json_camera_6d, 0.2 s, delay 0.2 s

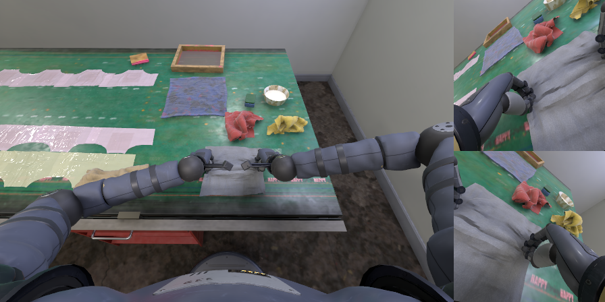R 127 66 729, -9 55 83, 0 -83 55, 0, tips 15 43 122, 25 51 125, 5 55 124, -10 43 56, -22 42 51. L -69 68 730, 9 55 83, 0 84 -55, 0, tips 16 -49 121, 23 -55 124, 5 -52 123, -10 -43 56, -22 -42 51. Base. Head 0 55. Camera 1500, 0 -57 -82
{"right": {"position": [0.127, 0.066, 0.729], "rotation": [-0.996, -0.049, -0.072, 0.002, -0.835, 0.551], "gripper": 0.000, "thumb": [0.015, 0.043, 0.122], "index": [0.025, 0.051, 0.125], "middle": [0.005, 0.055, 0.124], "ring": [-0.010, 0.043, 0.056], "little": [-0.022, 0.042, 0.051]}, "left": {"position": [-0.069, 0.068, 0.730], "rotation": [0.996, -0.048, -0.072, 0.001, 0.835, -0.550], "gripper": 0.000, "thumb": [0.016, -0.049, 0.121], "index": [0.023, -0.055, 0.124], "middle": [0.005, -0.052, 0.123], "ring": [-0.010, -0.043, 0.056], "little": [-0.022, -0.042, 0.051]}, "base": [0.000, 0.000, 0.000], "head": [0.001, 0.960]}

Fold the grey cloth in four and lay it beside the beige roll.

{"right": {"position": [0.128, 0.065, 0.723], "rotation": [-0.996, -0.050, -0.071, 0.002, -0.831, 0.556], "gripper": 0.000, "thumb": [0.018, 0.057, 0.116], "index": [0.022, 0.042, 0.121], "middle": [0.006, 0.047, 0.121], "ring": [-0.010, 0.044, 0.055], "little": [-0.021, 0.042, 0.051]}, "left": {"position": [-0.069, 0.065, 0.722], "rotation": [0.997, -0.045, -0.064, 0.001, 0.823, -0.567], "gripper": 0.000, "thumb": [0.017, -0.058, 0.116], "index": [0.022, -0.048, 0.121], "middle": [0.005, -0.048, 0.120], "ring": [-0.010, -0.042, 0.056], "little": [-0.021, -0.042, 0.051]}, "base": [0.000, 0.000, 0.000], "head": [0.000, 0.960]}
